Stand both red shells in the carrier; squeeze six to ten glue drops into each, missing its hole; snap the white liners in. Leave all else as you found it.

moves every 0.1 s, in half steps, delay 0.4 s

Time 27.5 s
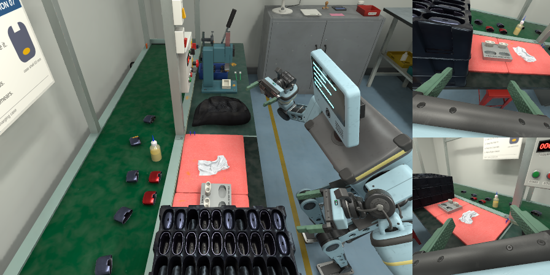C539 R555664521420507440441474576110e620727585 L567677372416549523525499597110e643700308

hold
R500498500 L500498500
R502490500e502490500 L502490500e508484498
R502480500e506480500 L502480500e516470498
R502472500e510472500 L502472500e516462498
R502468500e510466500 L502468500e514458500
R500460500500500500500e510458500 L500460500e514452500
R500452502e510450502 L500452500500500502500e510450502
R502446502e508444506 L500446500e502450504
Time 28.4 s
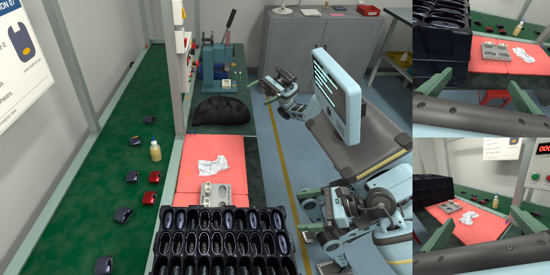C539 R555662521420507440441474576110e620724586 L567675372416549523525499597110e645696308

R500448500e506444506 L500448502e496454504
R500454500e508452502 L500454500e502456504
R500456500e508456500 L500456500e506456502
R500458500e508456500 L500456500e506454502
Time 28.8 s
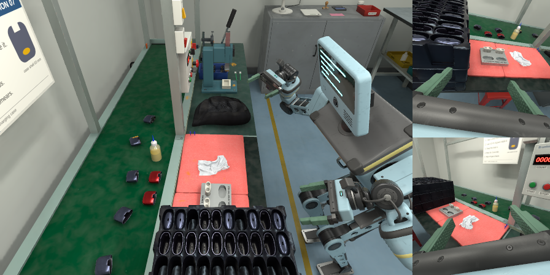C539 R555653521420507440441474576110e622714586 L567666372416549523525499597110e647686308

R500460500e508458500 L500458500e506456502
R500458500500500502500e506456500 L500458500e504458502
R500458500e504458502 L500460500e502460502
R500462500e504460502 L500462500e500464502
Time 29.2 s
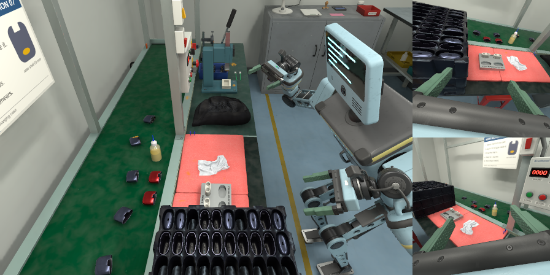C539 R556642521420507440441474576110e624703587 L568655372416549522525499597110e647676309

R498464500e504460500 L500462500e500466502
R498460500e502456502 L498460500e500462502
R500462500e502460500 L498464500e502464502
R500462500e502460500 L500462500e502464502
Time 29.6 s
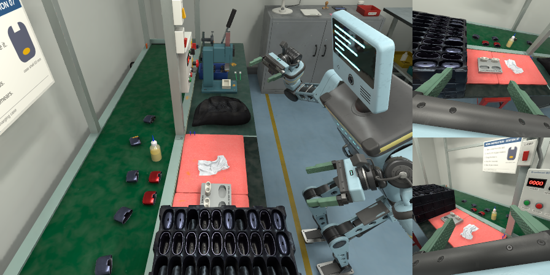C539 R556633521420507440441473576110e625693587 L568647372416549523525499597110e648667309

R500462500e502460500 L500460500e502462502
R500462500e502460500 L500462500e502462502
R500460500e502458502 L500460500e500462502
R500460500e502458502 L500462500e500464502
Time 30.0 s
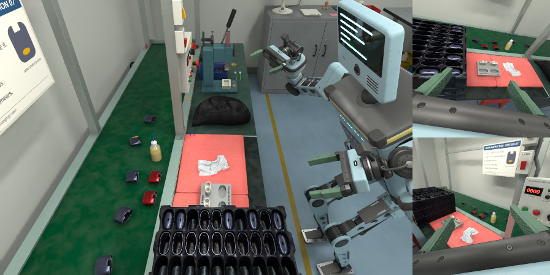C539 R555624521420507440441473576110e626684587 L567637372416549522525499597110e648659310

R500460500e502458502 L500462500e500462502
R500462500e502462500 L500462500e502462502
R500464500e502462498 L500462500e504462502
R500460500e502460500 L500460500e504460502
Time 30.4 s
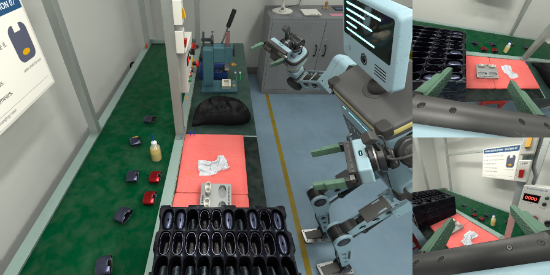C539 R555615521420507440441473576110e626675588 L567628372416549522525499597110e648650310

R500458500e502456500 L500458500e502458502
R500460502e504458500 L500460500e504460502
R500460502e504458500 L500458500e504458502
R500462500e504460498 L500462500e506460502
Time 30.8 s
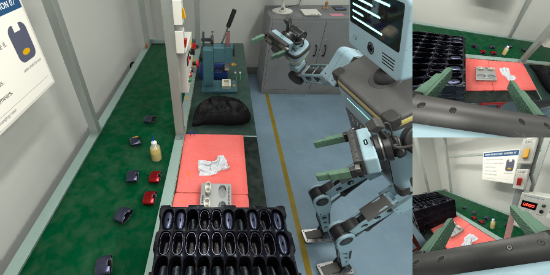C539 R555607521420507440441473576110e627666588 L567620372416549523525499597110e649642311

R500464500e506462496 L500464500e510458502
R500470500e508468494 L500470500e516458500
R498478500500500498500e508474494 L500478500e516464500
R498488500e506482496 L498488500e510478500
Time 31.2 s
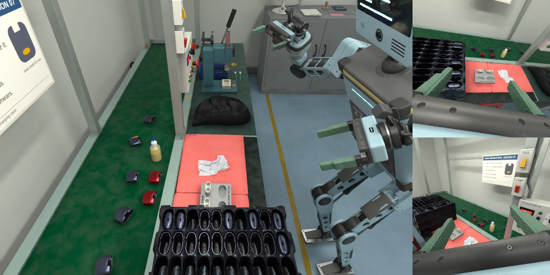C539 R555598521420507440441473576110e627657588 L567611372416549523525499597110e649633311

R498496500 L498496500500500498500
hold
R500498500 L500498500
hold
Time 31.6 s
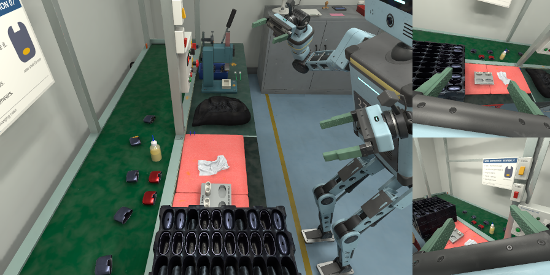C539 R555591521420507440441474576110e629650587 L567604372416549522525499597110e652624311

hold
hold
B502503499
B505507497
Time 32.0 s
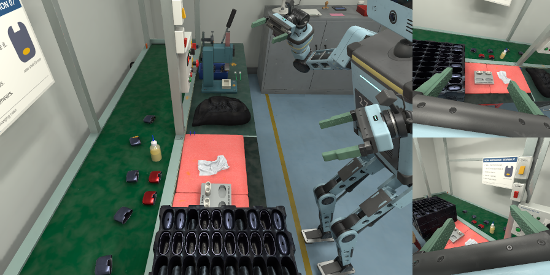C539 R555591521420507440441474576110e629649587 L567604372416550523525499597110e652623311

B509511496
B512515495
B515520493
B518523491
B521526490
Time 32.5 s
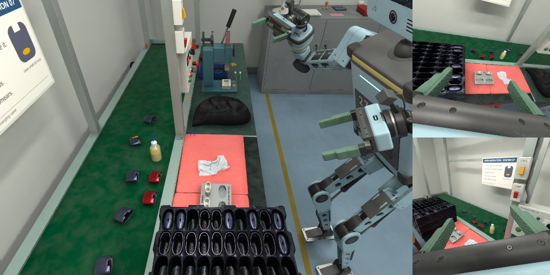C539 R555591520420507441441474576110e629649585 L566604371416549523526499597110e651623310

B523529490
B525531489
B526533488
B527535487
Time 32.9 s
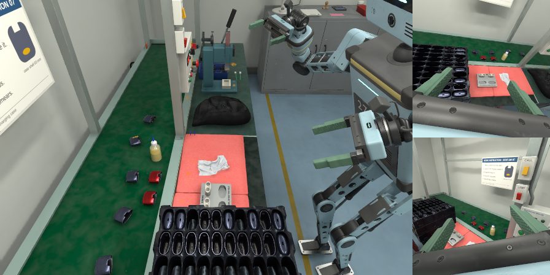C539 R551591514419507442443474578110e627649577 L559604364417549524528499596110e642623302

B529536486
B530537486
B530538486
B529537487
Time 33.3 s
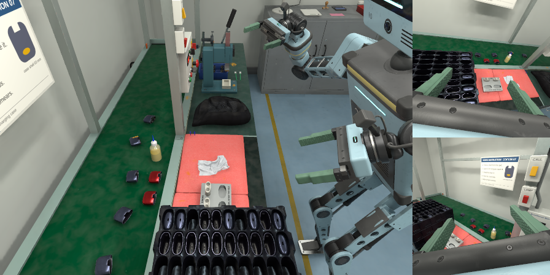C539 R543591503417507445445474579110e622649564 L547604354418550527531499595110e628623288

B528536487
B527535487
B526533487
B525531488
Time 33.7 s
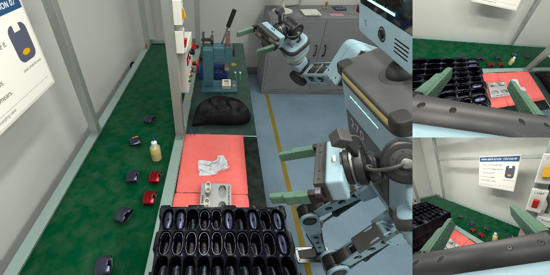C539 R534591491414507449449474582110e615649549 L531604342419550531535499594110e610623273

B523529490
B520525491
B517522492
B514518493
